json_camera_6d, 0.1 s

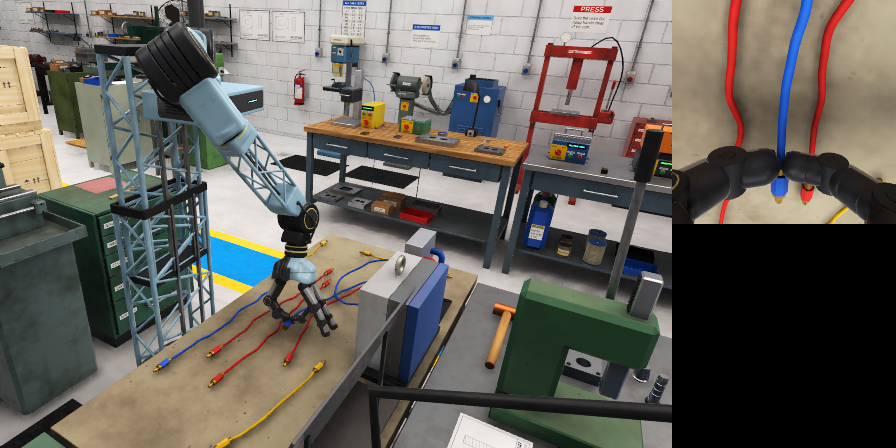R -119 257 1168, -8 99 8, 96 10 -27, 0, tips 0 -15 158, 30 108 170, 0 8 161, -30 105 171. Base. Camera 746, 5 -92 -40
{"arm": {"position": [-0.119, 0.257, 1.168], "rotation": [0.280, -0.055, 0.958, 0.957, 0.098, -0.274], "gripper": 0.000, "thumb": [0.000, -0.015, 0.158], "index": [0.030, 0.108, 0.170], "middle": [0.000, 0.008, 0.161], "ring": [-0.030, 0.105, 0.171]}, "base": [0.000, 0.000, 0.000]}

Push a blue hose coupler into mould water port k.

{"arm": {"position": [-0.115, 0.225, 1.154], "rotation": [0.149, -0.086, 0.985, 0.989, 0.018, -0.148], "gripper": 0.000, "thumb": [0.000, -0.007, 0.154], "index": [0.030, 0.109, 0.169], "middle": [0.000, -0.004, 0.153], "ring": [-0.030, 0.099, 0.174]}, "base": [0.000, 0.000, 0.000]}
